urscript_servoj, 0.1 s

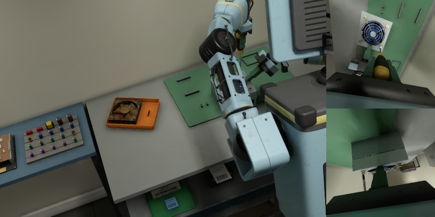R joints 85 25 -68 82 102 -54 -48, 554 22 113, 2 81 -59, -100 2 0, 0. L joints 136 1 -117 50 -55 86 136, 609 43 270, 0 -1 -100, 100 7 0, 31. Torso joints 441. Base. Camera -572 575 1235, 69 -10 -71, -26 -96 -13
servoj([1.4889, 0.4357, -1.1925, 1.4291, 1.7726, -0.9481, -0.8460]) # right
rq_move(255) # right
servoj([2.3810, 0.0192, -2.0502, 0.8689, -0.9513, 1.5070, 2.3650]) # left
rq_move(184) # left
set_torso([0.441])
set_base([0.000, 0.000, 0.0000])

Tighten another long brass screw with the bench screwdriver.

servoj([1.4881, 0.4309, -1.2019, 1.4187, 1.7650, -0.9530, -0.8452]) # right
servoj([2.3755, 0.0202, -2.0515, 0.8684, -0.9547, 1.5022, 2.3639]) # left
rq_move(255) # left
set_base([0.000, 0.000, 0.0004])
